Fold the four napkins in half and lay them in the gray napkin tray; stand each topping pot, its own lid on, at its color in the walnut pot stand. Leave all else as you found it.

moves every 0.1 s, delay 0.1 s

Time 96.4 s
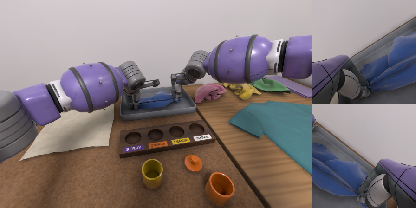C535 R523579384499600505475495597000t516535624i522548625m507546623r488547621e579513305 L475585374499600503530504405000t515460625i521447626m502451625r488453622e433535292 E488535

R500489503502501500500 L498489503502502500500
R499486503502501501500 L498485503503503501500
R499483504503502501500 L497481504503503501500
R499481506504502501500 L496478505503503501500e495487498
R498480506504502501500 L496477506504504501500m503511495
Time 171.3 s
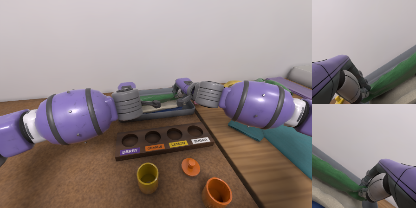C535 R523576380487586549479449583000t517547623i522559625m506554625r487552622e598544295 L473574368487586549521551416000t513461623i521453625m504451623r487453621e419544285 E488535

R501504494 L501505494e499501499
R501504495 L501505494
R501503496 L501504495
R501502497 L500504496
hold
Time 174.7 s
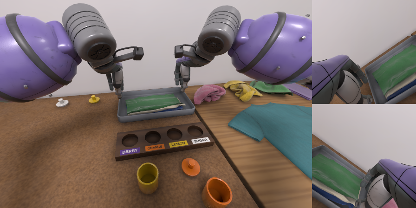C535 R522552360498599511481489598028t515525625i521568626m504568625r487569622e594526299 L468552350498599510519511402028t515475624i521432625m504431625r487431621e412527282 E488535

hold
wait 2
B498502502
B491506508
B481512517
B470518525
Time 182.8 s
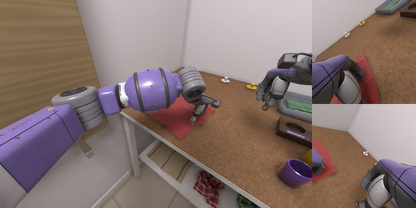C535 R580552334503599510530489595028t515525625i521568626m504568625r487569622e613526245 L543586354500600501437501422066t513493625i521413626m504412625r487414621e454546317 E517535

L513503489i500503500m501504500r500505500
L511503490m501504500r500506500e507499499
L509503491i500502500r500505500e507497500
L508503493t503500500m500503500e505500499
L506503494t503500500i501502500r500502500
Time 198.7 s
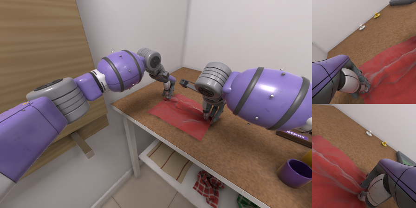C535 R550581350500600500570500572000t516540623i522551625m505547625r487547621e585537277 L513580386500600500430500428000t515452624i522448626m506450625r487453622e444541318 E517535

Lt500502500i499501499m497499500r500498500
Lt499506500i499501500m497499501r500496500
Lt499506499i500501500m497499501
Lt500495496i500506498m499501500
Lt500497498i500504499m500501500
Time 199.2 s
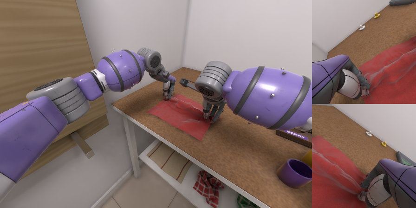C535 R550580350500600500570500572000t516540623i522551625m505547625r487547621e585536277 L514580386500600500430500428000t514457624i522447626m503449626r487449622e444541318 E517535

hold
hold
L500500499t501504501i500496501m499494501r500494501
L501500498501500499500t500518502i501483502m499481502r500485501
L500500498t500529501i500476501m500470502r499474500
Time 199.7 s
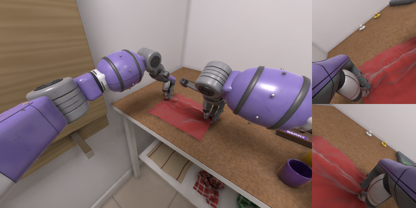C535 R550581350500600500570500572000t516540623i522551625m505547625r487547621e585536277 L514579386500600500430500428000t514459624i522447626m503446626r487446622e444541318 E517535

Lt500525500i500477500m501478499r501480499
Li499484497m502488497r501489499
L500500500t501505500i499492498r501493499
hold
Lt501500500i499499499r500497500
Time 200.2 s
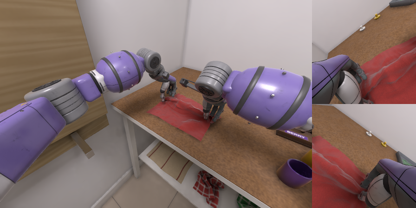C535 R550581350500600500570500572000t516540623i522551625m505547625r487547621e585536277 L514579385501600501430501428052t514487625i522420626m504420625r488421621e442541318 E517535

hold
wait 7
L500502500
L500504500
L500506500
L500508500
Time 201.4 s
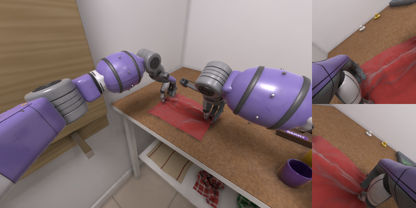C535 R550581350500600500570500572000t516540623i522551625m505547625r487547621e585536277 L514580385501600501430501428052t515486624i521420625m504420625r488419622e443541318 E517535

L500509500
L500509500
L500509500
L500509500
L500507500
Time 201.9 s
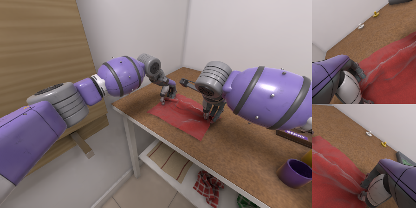C535 R550581350500600500570500572000t516540623i522551625m505547625r487547621e585536277 L514585385501600501430501428052t515486624i521420625m504420625r488419622e442544317 E517535

L500505500
L500503500
hold
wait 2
L500503500501500499500
hold
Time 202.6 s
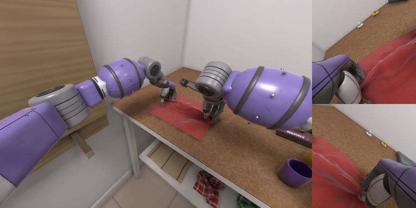C535 R550581350500600500570500572000t516540623i522551625m505547625r487547621e585536277 L514586385501600501430501428052t515487624i521420625m504420625r488419622e443545317 E517535

hold
Lt502492500
Lt502480501
hold
Lt501476499
Lt502469494
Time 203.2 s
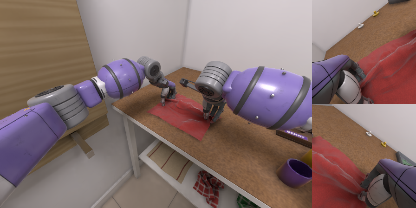C535 R550580350500600500570500572000t516540623i522551625m505547625r487547621e585537278 L514586385501600501430501428047t515482626i521420625m504420625r488419622e442545317 E517535

L501505501t502469493
Lt503470490
Lt503485493
Lt501508503
Lt500518507
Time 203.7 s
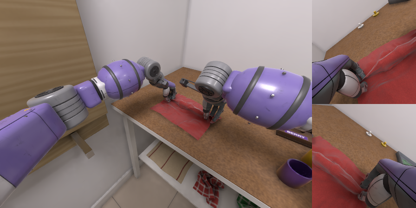C535 R550580350500600500570500572000t516540623i522551625m505547625r487547621e585536277 L514587385502600502430502428007t518443617i521421625m504420625r488419622e442545317 E517535

Lt499518507
hold
Lt499510502
Lt498515502
Lt497515502i500501501m500501501r500501500
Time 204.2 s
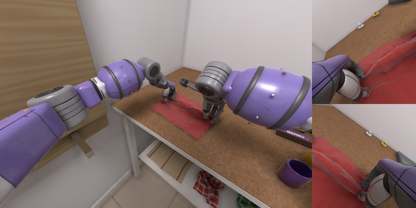C535 R550581350500600500570500572000t516540623i522551625m505547625r487547621e585536277 L514587385502600502430503428023t518458623i521420625m504420625r488419622e442545317 E517535

Lt500503502i500510501m500510501r500511500
Lt501489498i500511500
Li500510499m500511499r500510500
hold
Lt501496499
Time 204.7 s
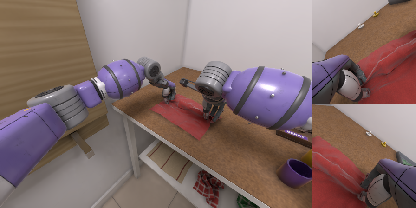C535 R550580350500600500570500572000t516540623i522551625m505547625r487547621e585536277 L514586385502600502430503428012t517457623i521430626m504428626r488430622e442545317 E517535

Lm500503500
hold
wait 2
Lt501494497i500507500m500508500r500509500
Lt502495497m500508501r499508501
Li500507500m500508501r500509500
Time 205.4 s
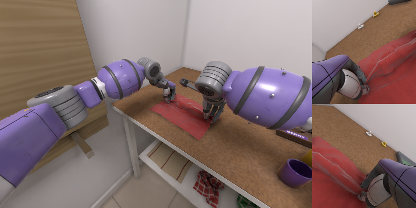C535 R550581350500600500570500572000t516540623i522551625m505547625r487547621e585536277 L514586386502600502430503428004t518452621i521433625m504431626r488434622e442545317 E517535

Li500507500m500510499r500506499
Li500508500m500510498
hold
hold
Li500507498
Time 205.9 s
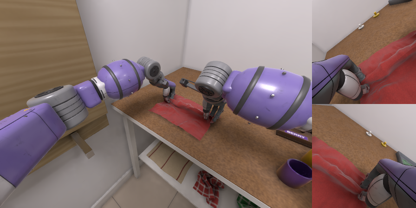C535 R550581350500600500570500572000t516540623i522551625m505547625r487547621e585536277 L514586386502600502430503428000t520451621i521438627m504443626r487444621e442545317 E517535

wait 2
Lt495512504m500505500r500504500
hold
Lm500506500r500505500
Lm500506500r500505500
Lt499500500m500504500
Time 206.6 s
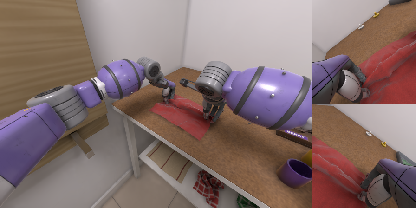C535 R550581350500600500570500572000t516540623i522551625m505547625r487547621e585536277 L514586386502600502430503428003t516462624i522440627m504448626r487448621e442545317 E517535

Lt501485495i499510497m501505497
Lt503471487i499517493m501509494r500502500
Lt505463480i498521490m501512493r500501500
hold
hold
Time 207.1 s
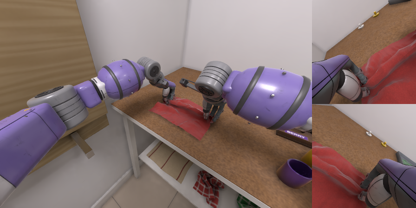C535 R550580350500600500570500572000t516540623i522551625m505547625r487547621e585536277 L514586385502600502430503428000t516458623i523446625m503450625r487453621e442545317 E517535

Li497522489
hold
hold
hold
hold
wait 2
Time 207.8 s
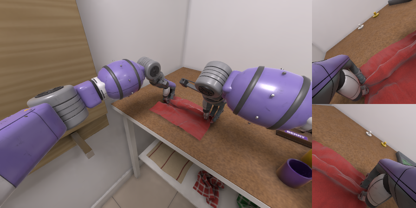C535 R550580350500600500570500572000t516540623i522551625m505547625r487547621e585536277 L514586385502600502430503428000t515455623i520444626m502450625r487453621e442545317 E517535

hold
L497500501
R500499501 L498495501
R500498501 L499489500499500501500
R500496500 L500483500
R500493499 L500482500
R500490500 L500482500500499501500
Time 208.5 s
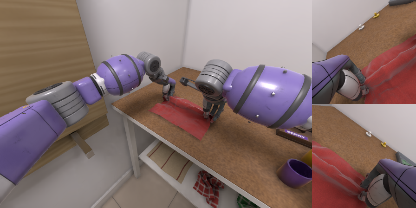C535 R550579350500600500570500572000t516540623i522551625m505547625r487547621e585536277 L514581385501600501430501428000t515455623i520444626m502450625r487453621e442543317 E517535

R500488500 L500484499
R501488500500499500500 L501486500
R501487500e501490500 L500486500499500500500e501490501
R501487500 L500486499e500490501
R501487500500499500500 L500486499500499500500e500492501
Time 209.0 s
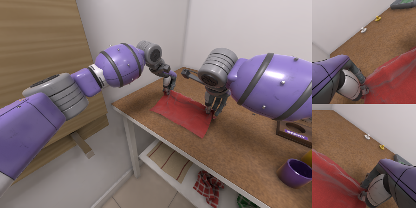C535 R550572350500600500569500573000t516540623i522551625m505547625r487547621e585532277 L514573385500600500431500428000t515455623i520444626m502450625r487453621e443538318 E517535

R501488500 L500487499e500493500
R501489500 L500488499500499500500
R501490500 L501490499
R501492500500499500500 L501493499
R501494500 L500494499500499500500
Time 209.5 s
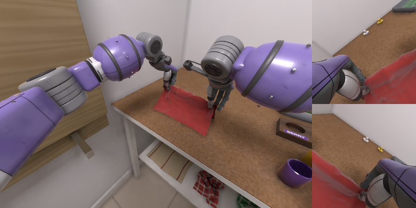C535 R551567350500600500568500573000t516540623i522551625m505547625r487547621e586529277 L514567385500600500432500427000t515455623i520444626m502450625r487453621e443535318 E517535

hold
hold
hold
hold
hold
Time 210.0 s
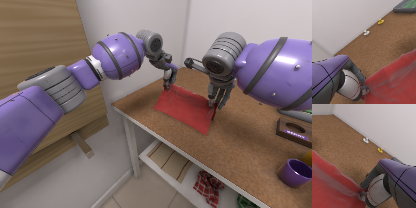C535 R551566350500600500568500574000t516540623i522551625m505547625r487547621e586528277 L514566384500600500433500426000t515455623i520444626m502450625r487453621e443534318 E517535

hold
hold
hold
R501496500 L501496500
R502491500 L501491500
R503485500500499499500 L502485499500499500500
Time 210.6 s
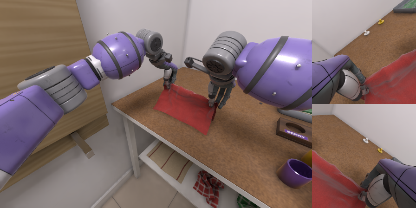C535 R551564350500600500567500574000t516540623i522551625m505547625r487547621e586528277 L514565384500600500433500426000t515455623i520444626m502450625r487453621e443534318 E517535

R504482500500498499500 L503481498
R506478500501498500500 L504478497501498499500
R508477501501498500500 L505478497501497499500
R510480501501497499500 L506481496501496499500
R512484500501496499500 L507483495501496499500
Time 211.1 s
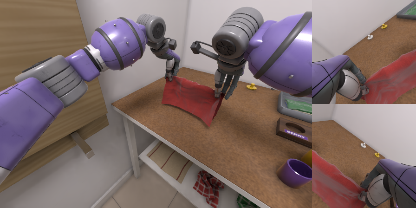C535 R554554351501600501565499576000t516540623i522551625m505547625r487547621e587524276 L516554383501600501435501424000t515455623i520444626m502450625r487453621e445529318 E517535

R514487500501495499500 L508487494501495499500
R515488500502494499500 L509488493502495499500
R517488500502494499500e512495490 L510489491502494499500
R517489500502493499500e512494489 L511489490502493499500e503492500
R519490500502493498500 L512490489502493499500e504490500
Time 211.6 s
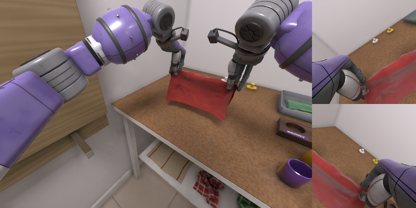C535 R562547351502600504557495582000t516540623i522551625m505547625r487547621e592521272 L521547379503600504443505418000t515455623i520444626m502450625r487453621e446526318 E517535

R521492500502492498500 L513490488502492499500
R522493501502491499500 L514494487502491499500
R523493501503491499500 L515493487502491498500
R523495500503491499500 L516495486502491499500
R522497500503490499500 L516496486502491499500
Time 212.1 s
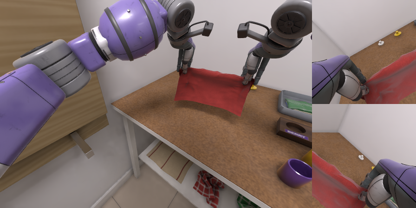C535 R574542351504600509543490590000t516540623i522551625m505547625r487547621e599520265 L528542373504600509457510410000t516455623i520444626m503450625r487453621e449522318 E517535

R521498501502491499500 L515498487502491499500
R517499501502493499500 L512499489502493499500
R513499501502495499500 L509499491502494500500
R509499500501496500500e505498493 L507499493501496500500
R506500500
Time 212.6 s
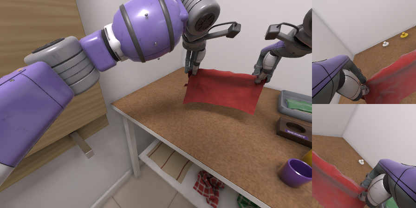C535 R583542352504599513530486594000t516540623i522551625m505547625r487547621e605523259 L535541367504599513470514406000t516455623i520444626m503450625r487453621e455520318 E517535

R502500500501499500500
L500501500500500500500
R500500500500500500500
R500500500
hold
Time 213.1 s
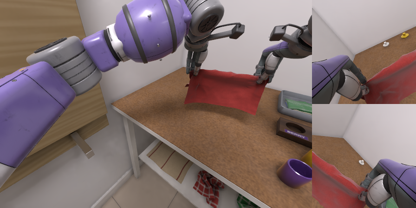C535 R584542352504599514529486595000t516540623i522551625m505547625r487547621e606523257 L536542366504599513471514405000t516455623i520444626m503450625r487453621e456520318 E517535

hold
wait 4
B504498497
B511493490
B520486481
B529479473
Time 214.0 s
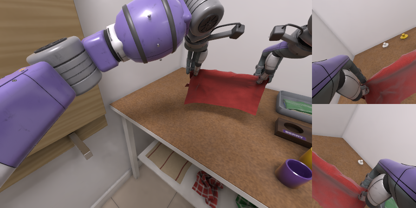C535 R584541352504599514529486595000t516540623i522551625m505547625r487547621e606523258 L536541366504599513470514405000t516455623i520444626m503450625r487453621e457520318 E517535

B538474466
B545469460
B549466455
B551463452
B553462450
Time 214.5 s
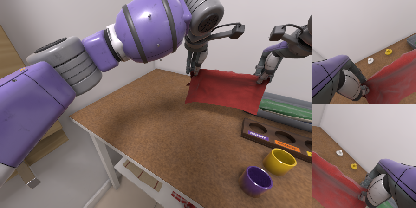C535 R584542352504599513529486595000t516540623i522551625m505547625r487547621e606522257 L536542366504599513471514405000t516455623i520444626m503450625r487453621e457520318 E517535

B553461451
B550464453
B546467457
B541471462
B534476469
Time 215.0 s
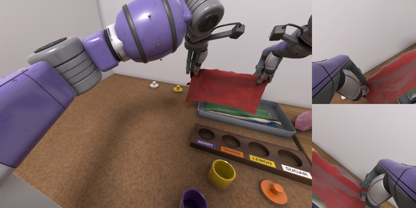C536 R584542352504599513529486595000t516540623i522551625m505546625r487547621e605522257 L535542366504599513471513405000t515455623i520444626m502450625r487453621e456520317 E517535

B526482476
B516489485
hold
hold
hold
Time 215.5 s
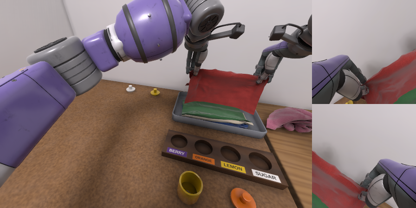C536 R584542352503599513529486595000t516540623i522551625m505546625r487547621e605522257 L535542366504599513471513405000t515455623i520444626m502450625r487453621e456520317 E517535

B501499499
E489500
E464500
E432500
E408500
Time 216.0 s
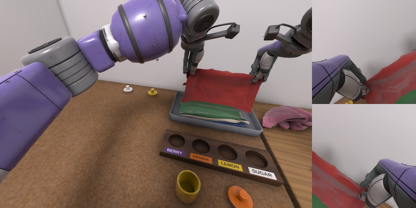C535 R578542355503599514525486596000t516540623i522551625m505546625r487547621e604522262 L530542368503599513475514404000t515455623i520444626m502450625r487453621e452520316 E515535

E403500
E420500
hold
hold
hold
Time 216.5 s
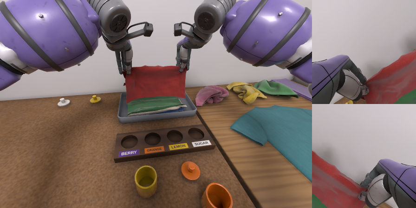C535 R521542377497599514483486597000t516540623i522551625m505546625r487547621e583522303 L471542368498599513517514402000t515455623i520444626m502450625r487453621e423520289 E490535

hold
hold
hold
hold
R500500502501500500500 L500500502501500500500
R499500504503500501500 L499500504503500501500
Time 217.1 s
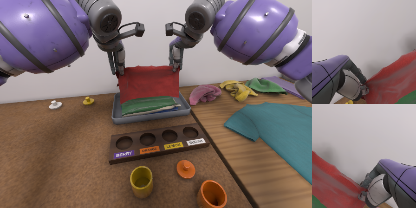C535 R517542378497599514480486597000t516540623i522551625m505546625r487547621e581522306 L468542368497599514520514403000t515455623i520444626m502450625r487453621e421520287 E489535

R498501507505500501500 L499500507505500501500
R498502509507500501500 L498500509507500501500
R498503512508500502500 L497502512509500502500
R498504514509500502500 L497503514510500502500
R498504515510500502500 L497503515509500502500
